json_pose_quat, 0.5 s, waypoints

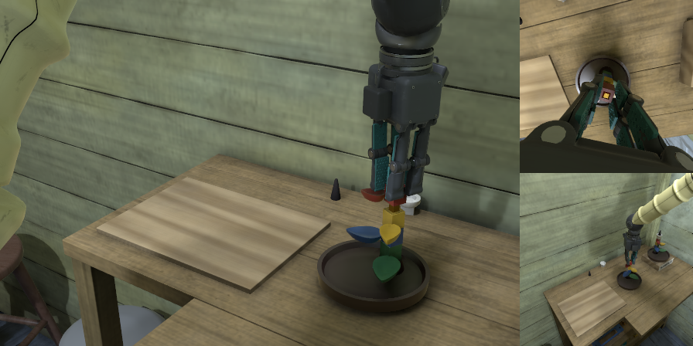R 759 -267 953, 0 0 -100, -54 -84 0, 20. Camera 13 -518 1331, 77 47 -43, 52 -86 -2
{"arm": {"position": [0.759, -0.267, 0.953], "rotation": [0.001, 0.960, -0.281, 0.000], "gripper": 0.020}}

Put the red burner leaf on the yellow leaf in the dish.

{"arm": {"position": [0.760, -0.268, 0.940], "rotation": [0.001, 0.960, -0.281, 0.001], "gripper": 0.012}}
